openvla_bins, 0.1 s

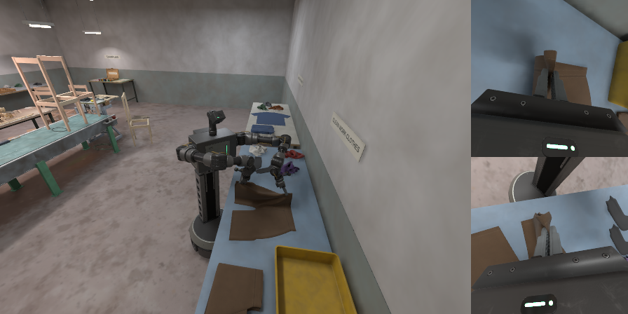R 40 202 1592, -29 52 80, 16 -80 58, 4. L 408 292 1575, 44 89 11, -16 20 -97, 9. Base. Camera 1180, 2 -86 -50

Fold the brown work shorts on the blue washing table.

128 127 122 128 129 126 3 128 128 125 131 127 128 18 128 128 128
